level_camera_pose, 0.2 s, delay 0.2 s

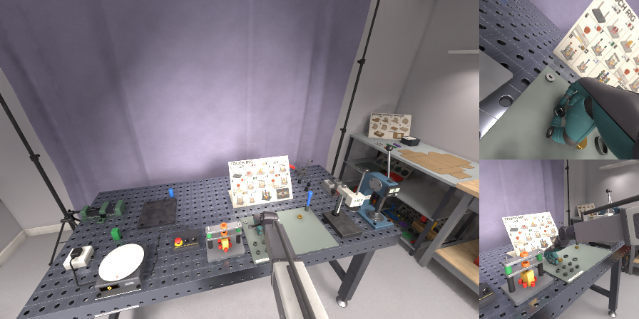R 101 866 780, -1 100 4, -20 -4 98, 9, tips 17 27 104, 18 66 105, 6 36 87, -9 31 79, -18 32 70. Base. Camera 1720, 0 47 88, 100 0 0
R525716445499600504480496598009t500500500i500500500m500500500r500500500l500500500 B500500500

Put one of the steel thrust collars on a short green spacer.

R525717445499600504480496598000t501505498i501493497m500499497r500499496l502499497
